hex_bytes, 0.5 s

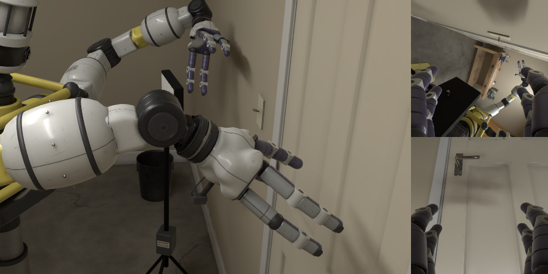R 211 567 918, 82 55 12, -14 0 99, 202, tips 29 -117 235, 29 117 235, -29 117 235, -29 -117 234. L 33 668 2020, 11 49 -86, 34 -83 -43, 202, tips 29 117 235, 29 -117 235, -29 -117 235, -29 117 235. Camera 1892, 1 43 90, 100 -3 0

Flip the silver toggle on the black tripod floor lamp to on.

80280180180080080000080080080080080080080080080080080080087E737A8C6F47EF798000800800800800800800800800800800800800
